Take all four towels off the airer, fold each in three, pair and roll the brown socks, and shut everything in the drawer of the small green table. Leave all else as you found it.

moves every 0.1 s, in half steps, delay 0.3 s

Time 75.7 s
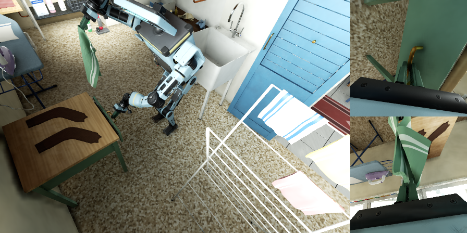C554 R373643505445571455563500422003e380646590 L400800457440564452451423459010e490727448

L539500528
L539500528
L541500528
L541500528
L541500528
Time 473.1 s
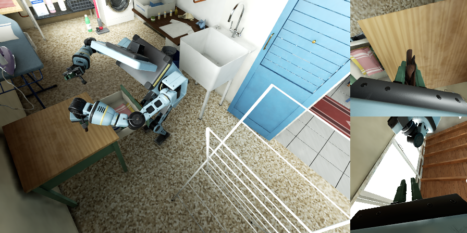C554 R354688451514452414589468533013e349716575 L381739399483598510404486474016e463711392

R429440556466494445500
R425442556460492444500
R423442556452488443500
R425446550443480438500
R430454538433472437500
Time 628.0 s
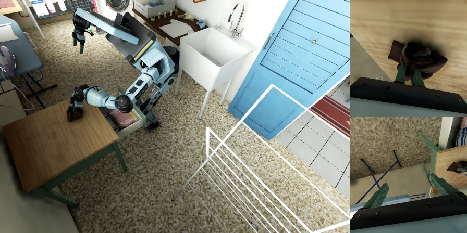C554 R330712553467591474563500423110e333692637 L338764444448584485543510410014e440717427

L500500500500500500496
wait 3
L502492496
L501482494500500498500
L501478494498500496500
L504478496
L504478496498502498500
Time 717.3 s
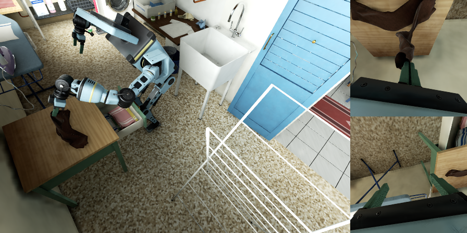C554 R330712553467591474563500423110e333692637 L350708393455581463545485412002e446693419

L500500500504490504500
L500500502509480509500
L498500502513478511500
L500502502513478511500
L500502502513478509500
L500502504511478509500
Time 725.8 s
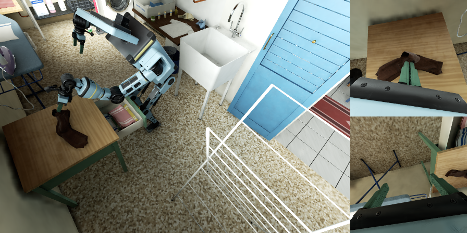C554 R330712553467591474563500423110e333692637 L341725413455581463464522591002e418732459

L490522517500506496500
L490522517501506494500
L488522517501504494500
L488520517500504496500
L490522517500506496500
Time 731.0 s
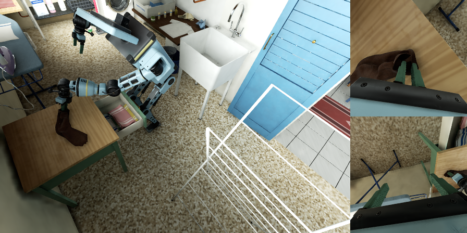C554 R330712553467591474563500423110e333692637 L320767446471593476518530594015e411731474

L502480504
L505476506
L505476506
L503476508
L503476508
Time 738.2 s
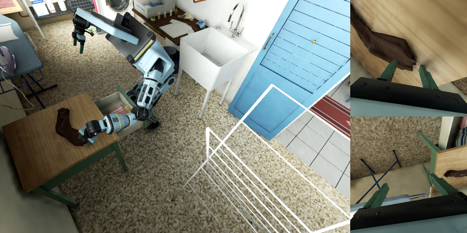C554 R330712553467591474563500423110e333692637 L374766384447585501574547452058e463740428

L498498502494502481500
L498498504494502481500
L496500504494502481500
L496502502494502481496
L498504502494500481500
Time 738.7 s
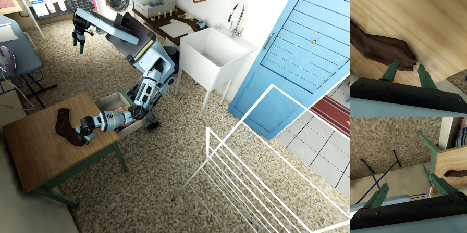C554 R330712553467591474563500423110e333692637 L373766384462592496580531449052e457736427

L498504502494500483500
L496506504494500483500
L498504502494502483500
L498502502
L500500500498500496500
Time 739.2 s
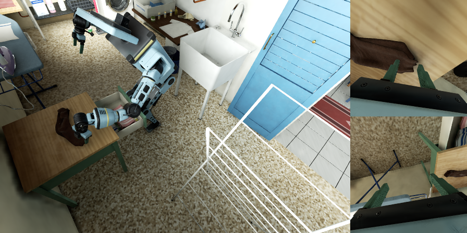C554 R330712553467591474563500423110e333692637 L372767385479597491584513447048e450731427

hold
hold
hold
L498504500
L500506500
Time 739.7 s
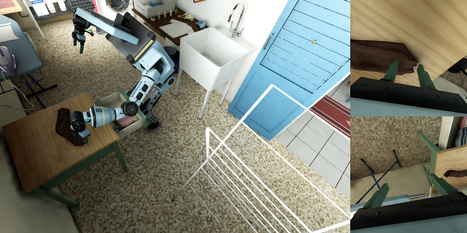C554 R330712553467591474563500423110e333692637 L372767386487598488584504446048e446729428

L500508500500500502500
L500506500
L500506500
L500506500500500500497
L500508500
L500508500
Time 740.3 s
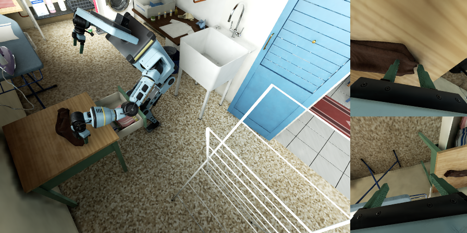C554 R330712553467591474563500423110e333692637 L372769386486598488584505446048e446730428

L500508500
L500506500
L500508500
L500510500
L500500500
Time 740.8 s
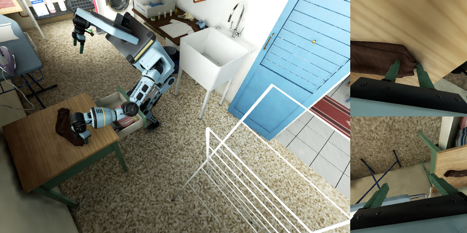C554 R330712553467591474563500423110e333692637 L372770386486598488584505446045e446730429

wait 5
L500502500
L500504500
L500506500
hold
L500506500
L500508500
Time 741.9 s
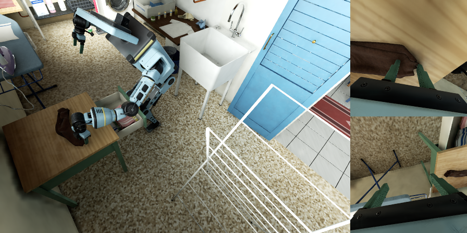C554 R330712553467591473563500423110e333692637 L372770386486598488584505446045e446731429

L500508500500500500497
L498508500
L496508500500500500496
hold
L496508502500500500497
hold
L496506502500500500496
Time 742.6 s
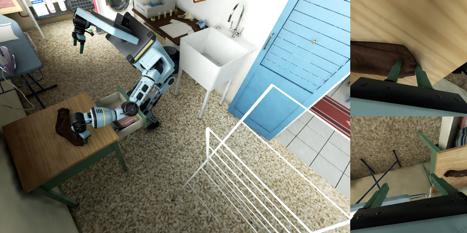C554 R330712553467591473563500423110e333692637 L371771386486598488584506446038e446731429

L496508502
L496508502500500500496
L494508505
L496508502502500498497
L496508502
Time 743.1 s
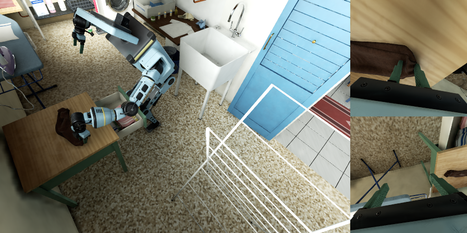C554 R330712553467591473563500423110e333692637 L371770386485598488584506446027e446731429

L496508502500500500496
hold
L498508502500500498497
L496508502
L496508502500500500495
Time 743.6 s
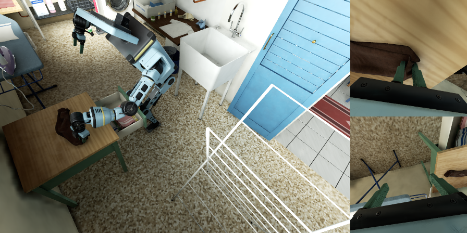C554 R330712553467591473563500423110e333692637 L370770387485598488584506446020e445730429

hold
L500508500500500498497
hold
L502510500500500500497
L502510500500500500500
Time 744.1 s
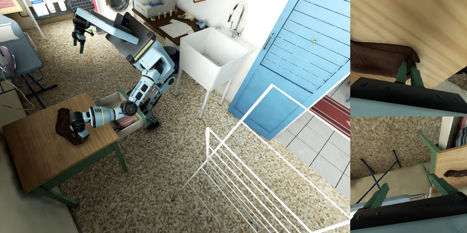C554 R330712553467591473563500423110e333692637 L369770387485598488584506446009e444730429

hold
hold
L502508500500500498497
hold
hold
L500496500495500494504
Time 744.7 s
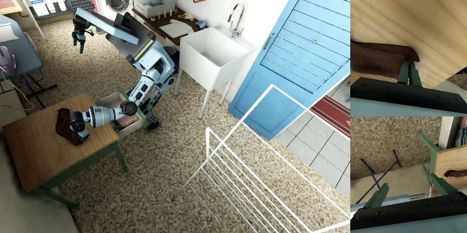C554 R330712553467591473563500423110e333692637 L369770387485598488584506446005e444730430

L500492500493500487500
L498486500490500483500
L496482502488500485500
L496480502488500485500
L496480500488500485500
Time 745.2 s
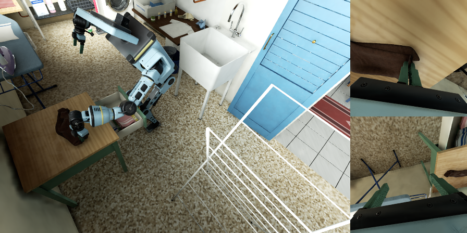C554 R330712553467591474563500423110e333692637 L369770387490598486584501446005e443729430

L494482503488502485500
L494484503488502483500
L492486505488500481500
L492486505486500481500
L492486505486500483500
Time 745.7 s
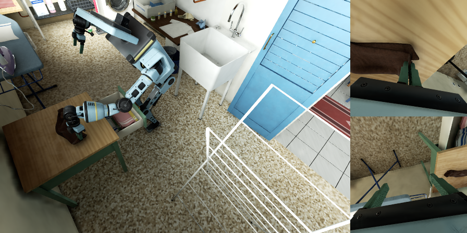C554 R330712553467591474563500423110e333692637 L368765388503597475583483446005e436724432

L494488505488500485500
L496492502493500489500
hold
hold
hold
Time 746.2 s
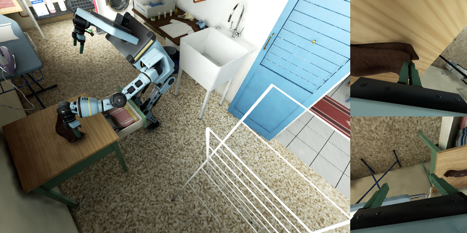C554 R330712553467591474563500423110e333692637 L366761389518591464579464450005e428718436

hold
L502500498 B500498500
L506500495 B500496500
L507500493 B500495500
L507500491 B500494500
L511500487 B501492500
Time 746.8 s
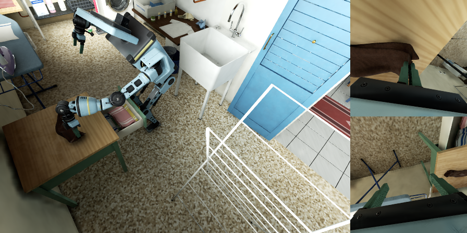C554 R330712553467591474563500423110e333692637 L366761389520591463578462450005e427718437

L512500485 B501490500
L512500485 B500488500
L514500482 B500487500
L518500480 B500487500
L518502480 B501486500
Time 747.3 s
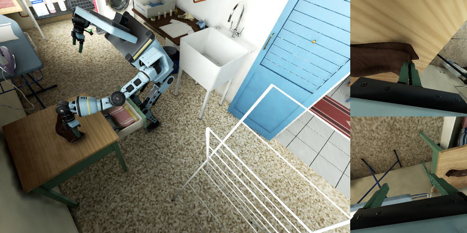C554 R327712556467591474563500423110e331692640 L366761389520591463578462450005e426718438

L520502478 B501485500
L520500478 B501484500
L520500478 B500484500
L522500476 B500483500
L522500476 B501483500
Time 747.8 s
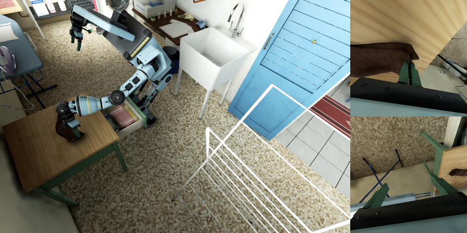C554 R323712562467591474563500423110e326692646 L366761389520591463578462450005e425719441

L520498476 B501484500
L520500476500502500500 B501484500
L520500478 B500485500
L518500480 B500485500
L518498480 B500486500
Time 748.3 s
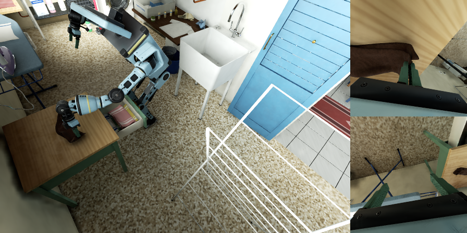C554 R316712569467591473563500423110e320692652 L365761389521591463578462450005e423719445

L516500480 B501487500
L514500484 B501489500
L512500485 B501490500
L511500487 B500492500
L509500489 B500493500
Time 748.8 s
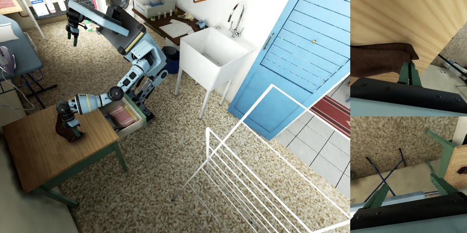C554 R312712575467591473563500423110e315692658 L365761390520591463577462449005e421719449

L507500493 B500494500
L506500495
L502500498 B500498500
hold
hold
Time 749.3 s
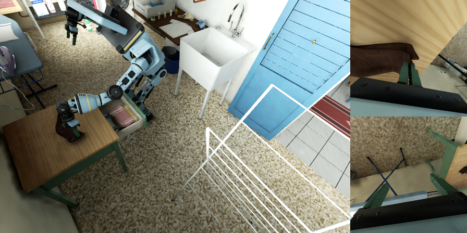C554 R309712578467591473563500423110e312692662 L365761390520591463577462449005e419718451

hold
hold
L498500500495500494500
L498500502489502489500
L496500504486502485500
L496502504488502485500
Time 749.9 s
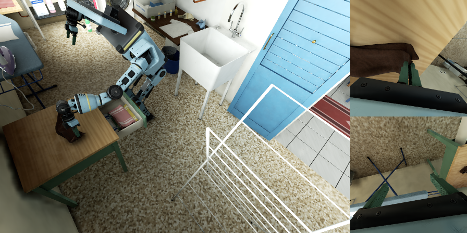C554 R308712578467591474563500423110e312692662 L365761390520591463577462449005e419718451

L496500502488502485500
L496500502488502485500
L496500502486502485500
L496500502487504487500
L496506504491502489500
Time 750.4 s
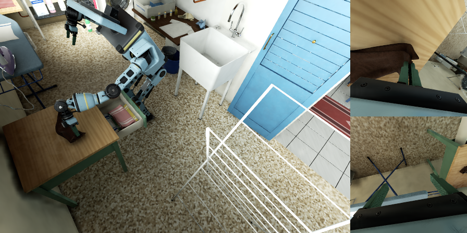C554 R308712578467591474563500423110e311692662 L364761391530583453571448453005e415718454

L496510502493502491500
L494510503493502491500
L494512503493502493500
L494512505493502493500
L494512505491502493500
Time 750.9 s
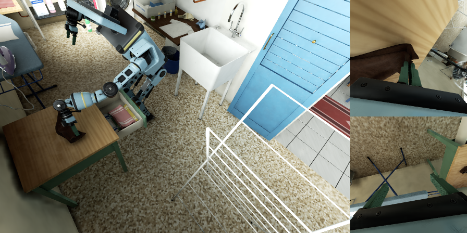C554 R308712578467591474563500423110e311692662 L363762391538574445564436457005e411719457

L494512503491502493500
L494512503493502493500
hold
hold
hold
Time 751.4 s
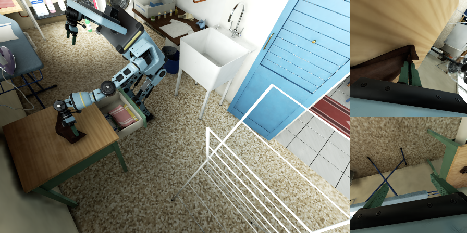C554 R308712578467591474563500423110e311692662 L362765392542567439558429461005e407720461

hold
L500498500500500498510
L500496500500498498511
L500494500
L502494500500500500508
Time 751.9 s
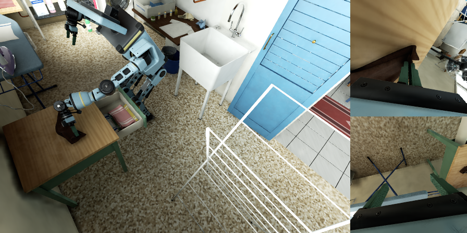C554 R308712578467591474563500423110e311692662 L361766392543566438557427462005e405720463

L502496498
L502496498500500500507
L502494498
L502492500
L496490502
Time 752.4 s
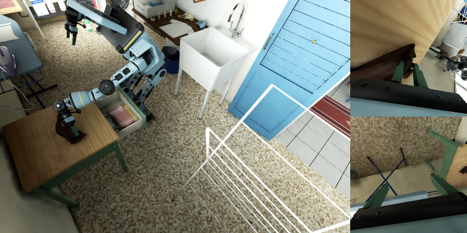C554 R308712578467591474563500423110e312692662 L361765392544565438556427462024e405719463

L489488507
L485486510
L487488509500500500504
L487488509
L487486509
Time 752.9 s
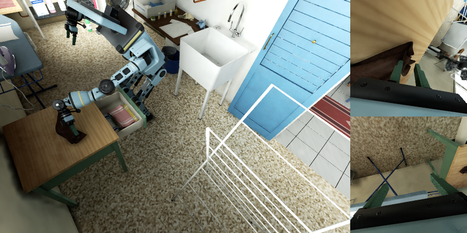C554 R308712578467591474563500423110e312692662 L361762393543565438557427462031e405718463

L491484507505500506500
L496484504509500513500
L500484502510502517500
L500482502510502517504
L498482502510502517500
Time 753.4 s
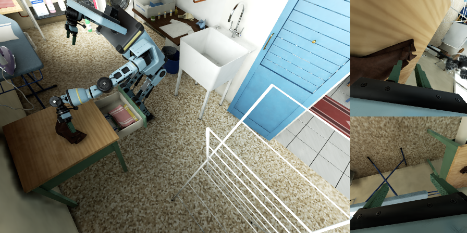C554 R308712578467591474563500423110e312692662 L357758395542567439558428461035e403716464

L498482502510502517500
L498482504512502517500
L498482502512500517503
L502492500512500519500
L506500495514500523500
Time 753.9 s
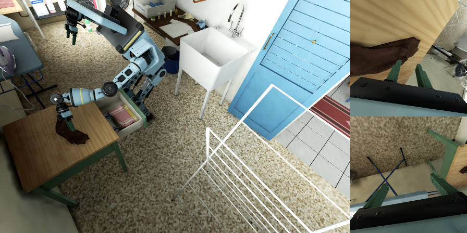C554 R308712578467591473563500423110e312692662 L357754396530578445567442454039e412718456

L507504493517500524500
L505502493517502524504
L508502495517502524500e536508480
L507500493517500524500
L507500493517500524500
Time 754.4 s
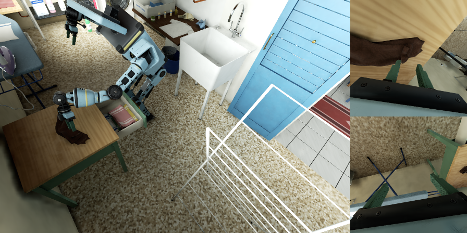C554 R308712578467591473563500423110e312692662 L358752396513589456576463447042e419719452

L506502495517500524503
L508500495517500524500
L506498495517500524500
L507500493517500524500
L506500495516502522500
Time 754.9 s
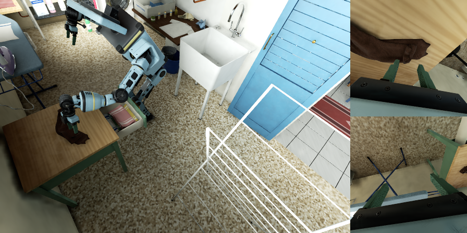C554 R308712578467591473563500423110e312692662 L359752394492595470581489443049e428722448

L504500498509502513500
hold
hold
L500500500
L502502498502500500497
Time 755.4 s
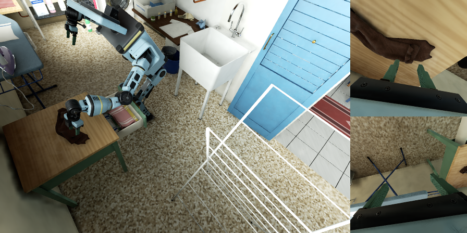C554 R308712578467591473563500423110e311692662 L361752393473595484581513442049e434725446

L511508491502498498500
L521514486502498496497
L526518481
L526518481500498496496
L526516481500498496500
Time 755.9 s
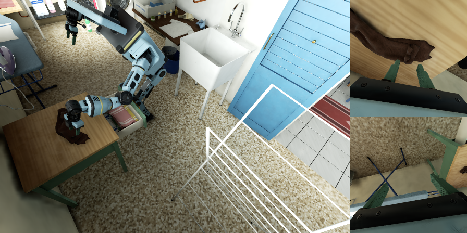C554 R308712578467591474563500423110e311692662 L362752392473595484581513443046e434724446

L526516481502498496496
L526516479502498496500
L522516482502498496500
L515522490502498496500
L506526497499500494500
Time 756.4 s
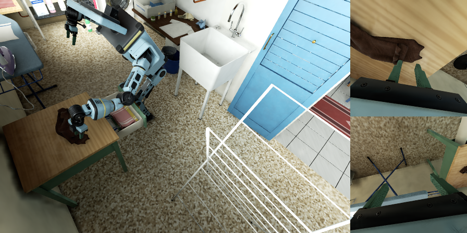C554 R308712578467591473563500423110e311692662 L369757387477596485582510444034e437725445

L500530502499500494500
L498528502502500496500
L498528502502500496500
L498526500
L500518500500500498500
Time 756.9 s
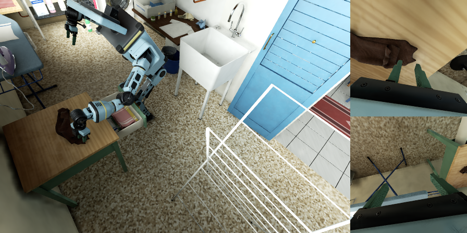C554 R308712578467591474563500423110e311692662 L372763385482597485583507445034e437725446

hold
hold
hold
L500500500
L500504500
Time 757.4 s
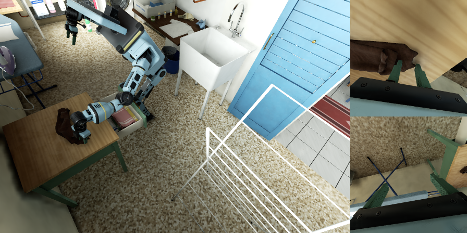C554 R308712578467591474563500423110e311692662 L372769385484598486583506445034e435726446

L500506500
L500508500
L498508500
L498506500
L500506502
L500506502
